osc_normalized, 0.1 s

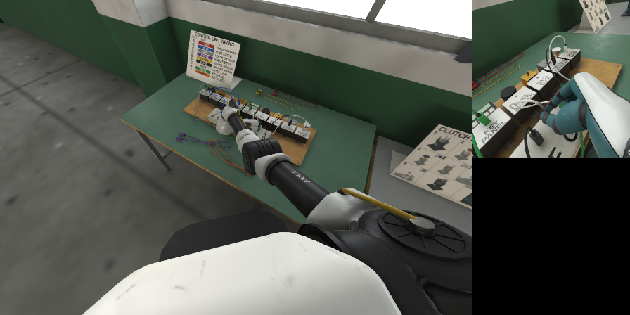R 653 -240 101, 66 -34 -67, -41 -91 6, 0, tips 19 38 124, 16 53 126, 6 45 63, -10 43 56, -22 42 51. Base. Head -12 57. Camera 59 -16 736, 52 -11 -85, -21 -98 0

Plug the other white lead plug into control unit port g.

[0.005, -0.002, 0.009, 0.000, 0.000, 0.000, 1.00, -0.010, -0.082, 0.019, -0.020, 0.087, 0.024, 0.000, -0.006, 0.007, 0.000, 0.000, 0.020, 0.000, 0.000, 0.025, 0.000, 0.000, 0.000, 0.000, 0.000]
